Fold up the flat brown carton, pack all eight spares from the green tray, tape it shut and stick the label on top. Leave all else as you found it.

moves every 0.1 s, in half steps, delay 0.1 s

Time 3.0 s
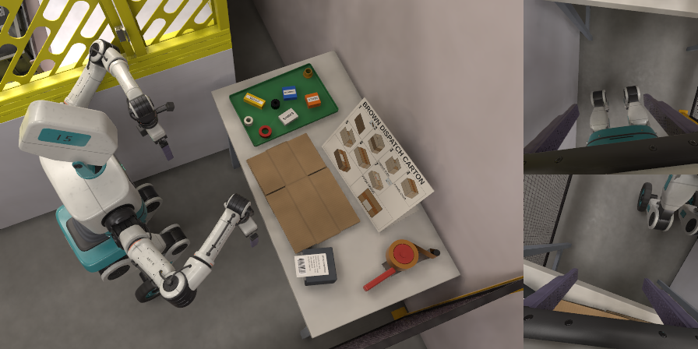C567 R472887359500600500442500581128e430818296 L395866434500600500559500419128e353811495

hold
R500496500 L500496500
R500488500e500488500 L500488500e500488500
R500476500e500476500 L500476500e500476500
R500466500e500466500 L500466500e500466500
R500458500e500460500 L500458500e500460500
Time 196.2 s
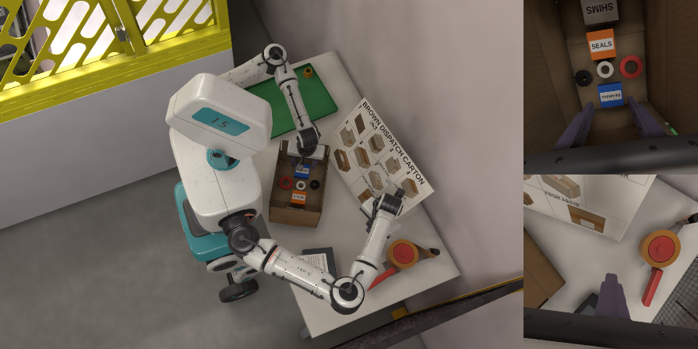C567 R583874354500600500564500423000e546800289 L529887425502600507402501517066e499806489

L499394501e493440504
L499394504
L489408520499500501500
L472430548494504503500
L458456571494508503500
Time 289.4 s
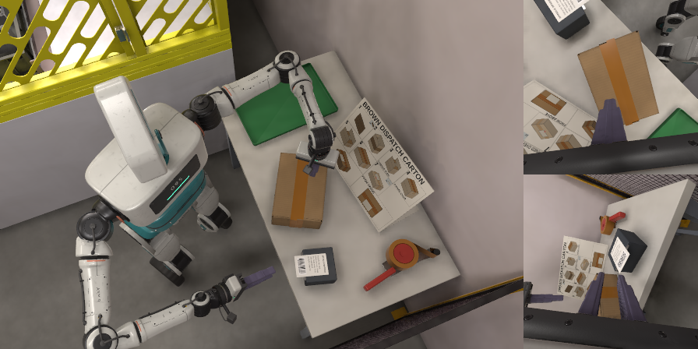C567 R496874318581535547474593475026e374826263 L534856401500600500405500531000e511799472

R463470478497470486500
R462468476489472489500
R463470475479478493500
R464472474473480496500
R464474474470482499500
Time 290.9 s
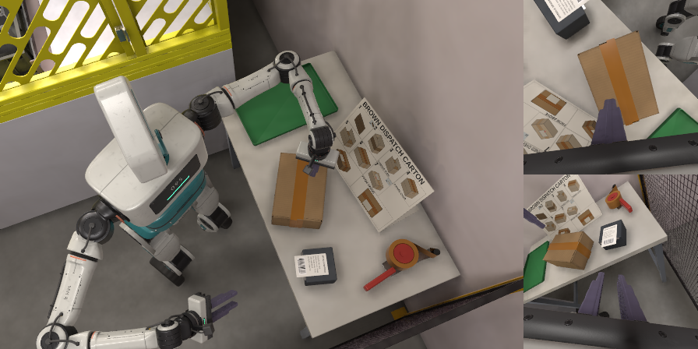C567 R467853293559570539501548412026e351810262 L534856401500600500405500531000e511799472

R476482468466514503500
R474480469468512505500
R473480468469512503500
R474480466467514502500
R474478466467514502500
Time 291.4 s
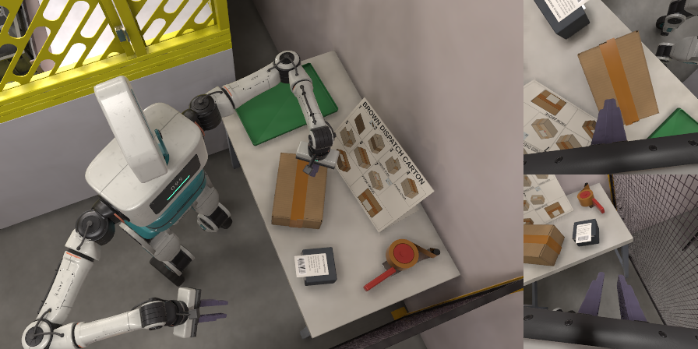C567 R459848284561579507487518402026e345805264 L534856401500600500405500531000e511799472

R474478469466512503500
R473478468466512503500
R473476468467514502500
R480484475476510502500
R493494490490504502500
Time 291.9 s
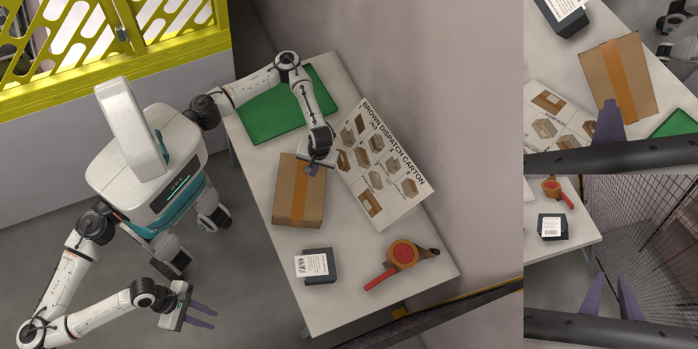C567 R452842276559577476476488404026e344803264 L534856401500600500405500531000e511799472

hold
R500500500
hold
B501500503
B504500511
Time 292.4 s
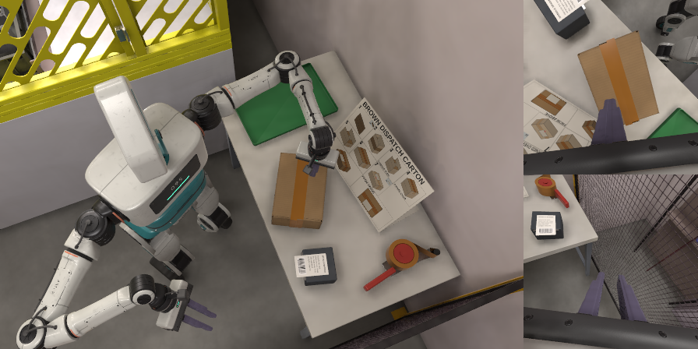C567 R453842276558578476476488404026e345803264 L534856401500600500405500531000e511799472

B509500523
R504502501 B514500535
L501502501 B518501545
B521501553
B523501561
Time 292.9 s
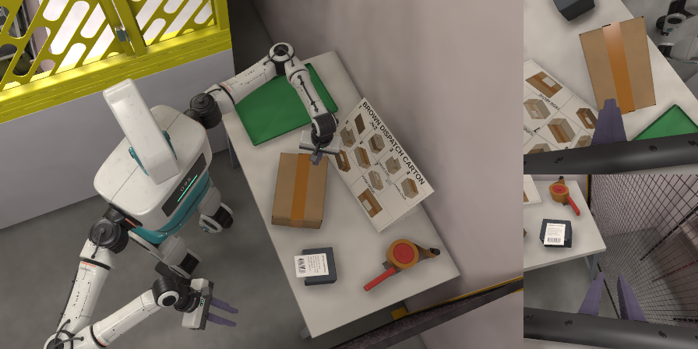C567 R476842280561578484490488401026e371803253 L538856416500600500401500517000e505799483

B526502567
R501500501 L500500503 B528502572
B529502575
B529502576
B529502575
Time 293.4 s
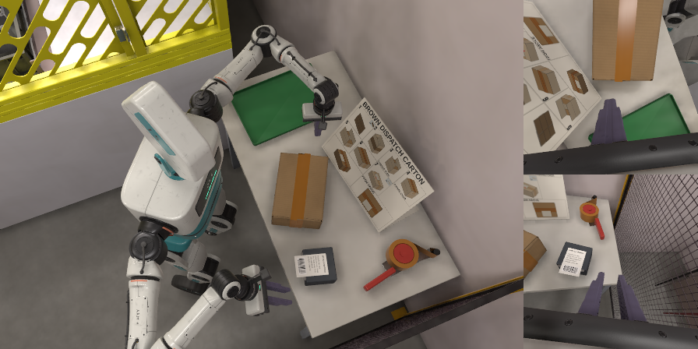C567 R517842299563578502518488402026e425803243 L539856447500600500401500489000e489799502

B528502573
B526502568
B524502562
L499500499 B521501555
R499498499 B518500547
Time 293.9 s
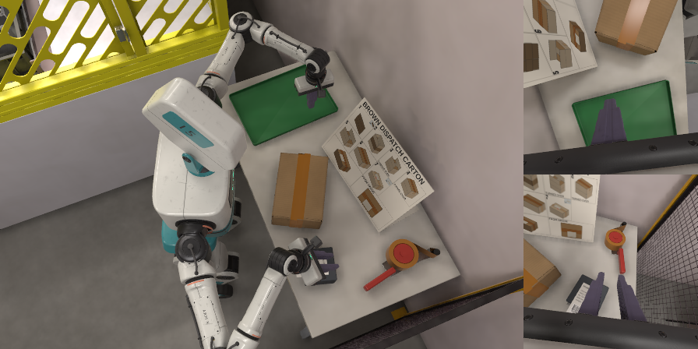C567 R549842325560578518542488410026e474803248 L533856474500600500407500464000e470799514

B514500537
L501498499 B510501526
R499500499 B506500515
L501500499 B500500505
R499500496 B488500500
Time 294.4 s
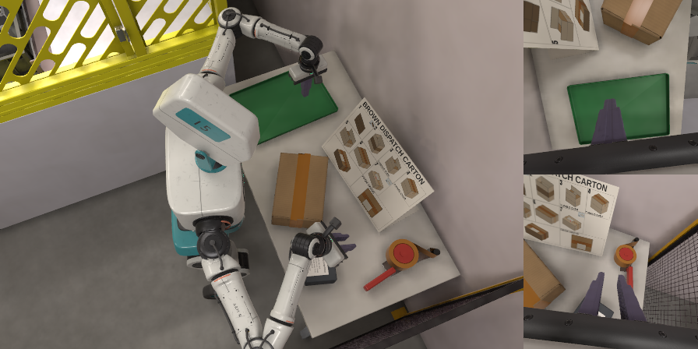C567 R559842336558578523550488414026e489803252 L530856482500600500410500456000e464799517

B474500499
B460500499
B450500500
L497498500 B445500500
B444500500
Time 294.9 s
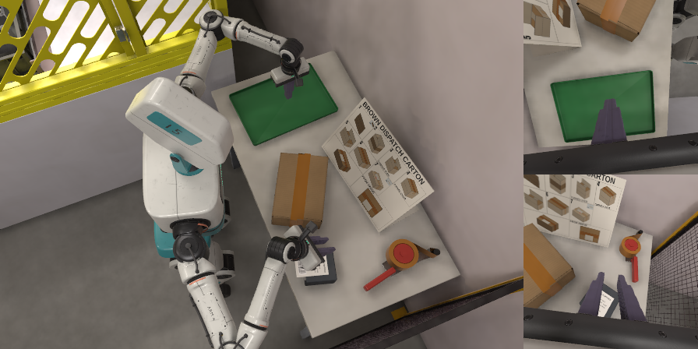C567 R536842333559578523549488414026e466803250 L507856479500600500410500456000e442799515

B447500500
B455500500
B467500499
B481500499
B495500498
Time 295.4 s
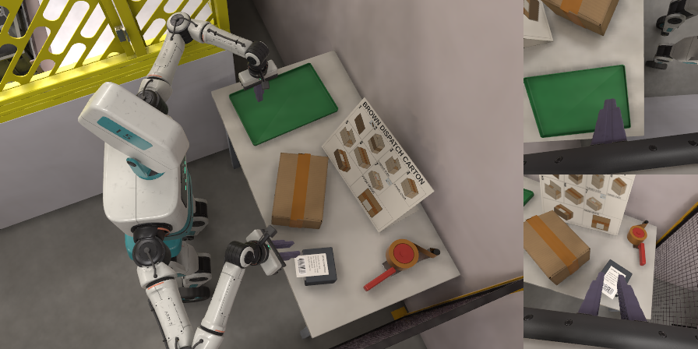C567 R513841330559577523549488414026e444803247 L485856477501600500410501456000e420799512

B501500489
B501500475
R499500499 L500500497 B499500460
L499498496 B499500448
R500500497 B498500438
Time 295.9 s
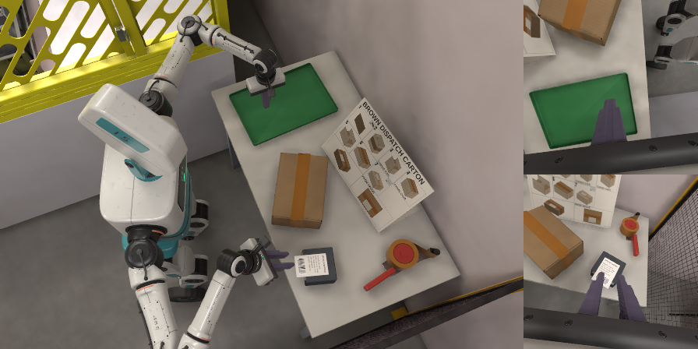C567 R507842316561578516539488409026e429803242 L497856465500600500406500467000e436799508

B498500432
R499500499 B498500430
R497500500 B498500431
B498500435
B499500443
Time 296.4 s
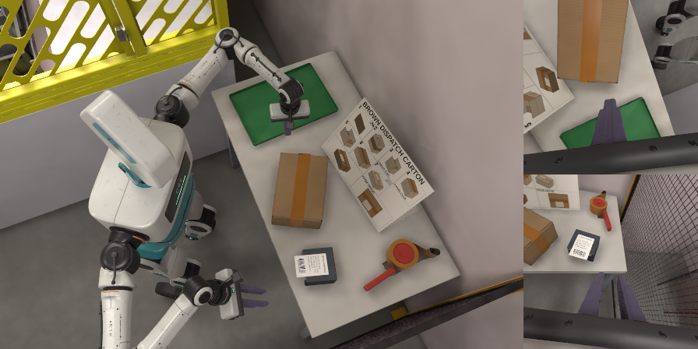C567 R487842288563578499514488402026e391803237 L515856435500600500400500493000e468799492

B499500454
R501500501 B500500466
B500500480
R501500501 L501500501
R503500503 L500500503
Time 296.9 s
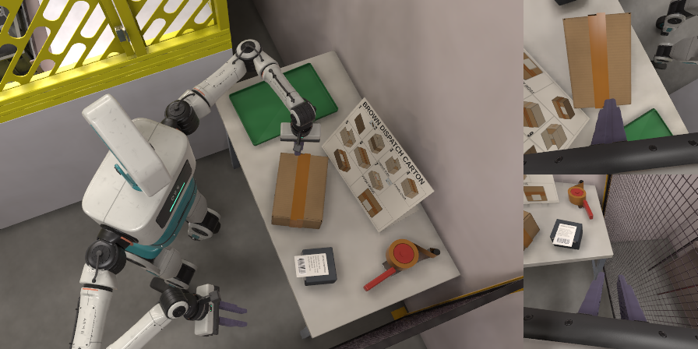C567 R476842279563578492503488401026e375803238 L521856421500600500400500504000e480799483

hold
hold
hold
R512516517487492502500
R523534536473486502500
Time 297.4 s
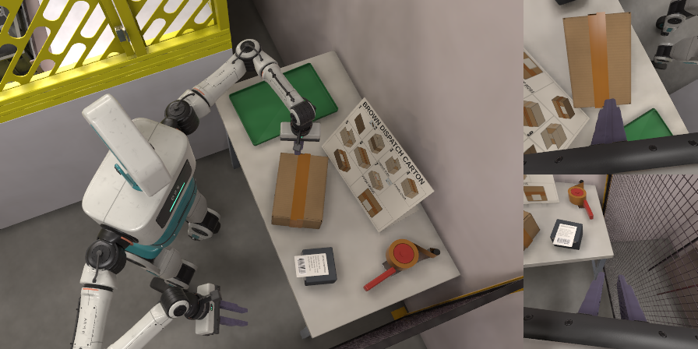C567 R478843280562578491505484401026e379803238 L521856421500600500400500504000e480799484

R529542545469484503500 L501502499
R527538544470482502500
R526538542469482500500 L499500499
R527538544469482500500
R529538545469484503500
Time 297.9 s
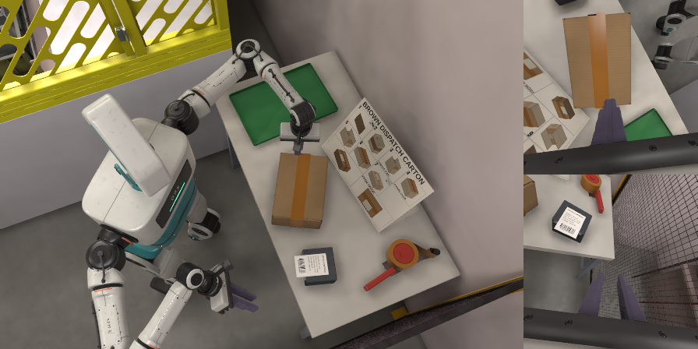C567 R485854293564574479522456413026e404808242 L521856421500600500400500504000e480799483

R529538542469484503500e590512537 L500500497
R527538541470482502500e578512540
R527538541470482502500e576512546
R527538544470482502500
R527536544470482502500 L500500500500502500500
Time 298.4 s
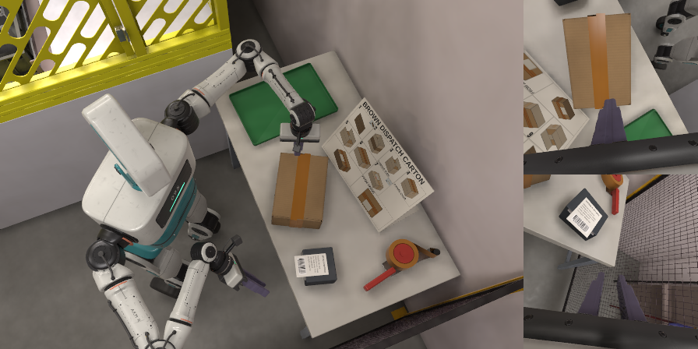C567 R493865304567567468535434434026e427811254 L521856421500600500400500504000e480799483

R526536545472484503500e570494560 L499502499
R527536544470484502500e573472568
R529536545469482503500e570464577
R529536545470482505500e563468584 L499500499
R527536544472484503500e552488581
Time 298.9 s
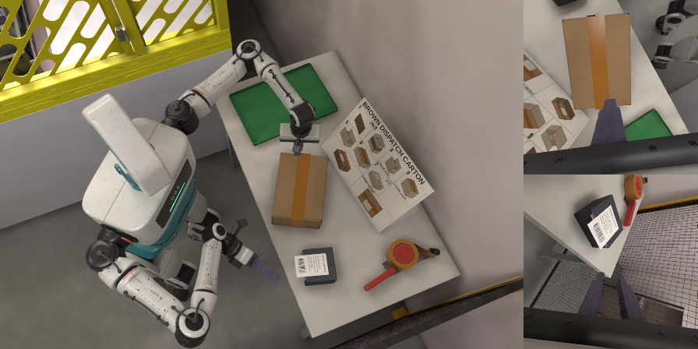C567 R501875317571558461546419463026e447806275 L520856420500600500400500505000e480799483

R527536544470484502500e541514576
R527536544469482503500 L501500499
R527538546470482505500 L500500497
R527538546472482503500
R526532542473484502500
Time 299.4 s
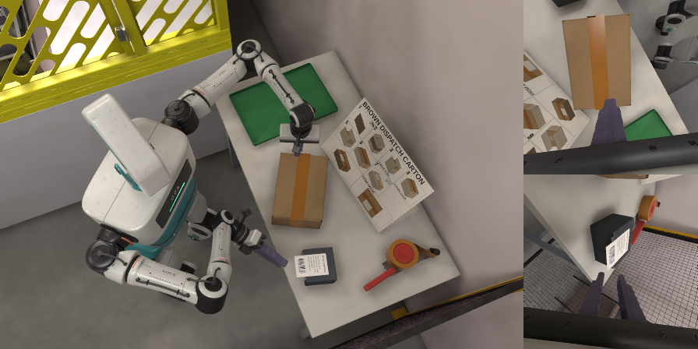C567 R509886329577547457551414496026e455812296 L520856420500600500400500505000e481799483

R516520527484490502500
hold
R500500500500498500500
hold
R504504499
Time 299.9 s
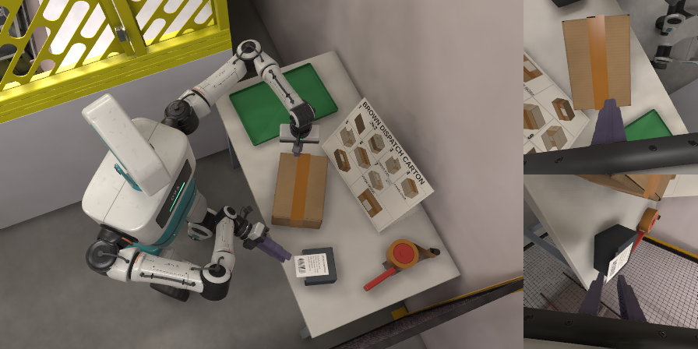C567 R511888332579544457551414505026e456814301 L520856420500600500400500505000e481799483

R527516484
R549528470
R551530471
R539524480
R522512488
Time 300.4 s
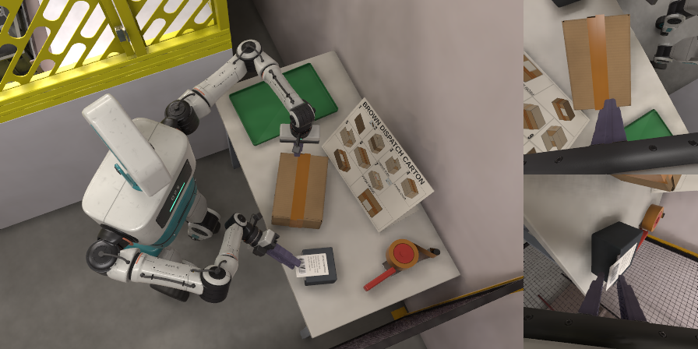C567 R522894327579544457551414505026e456816300 L520856420500600500400500505000e481799483

hold
hold
R499500501500500500474
hold
R500500500
hold
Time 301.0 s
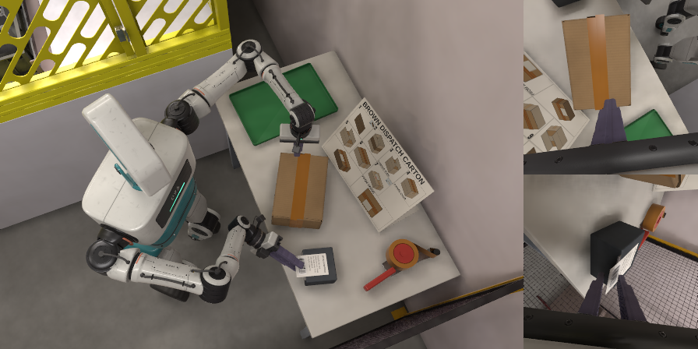C567 R523894326579544457551414505013e456816299 L520856420500600500400500505000e481799483

hold
L504504499
R494526500
R489512500
R482492499
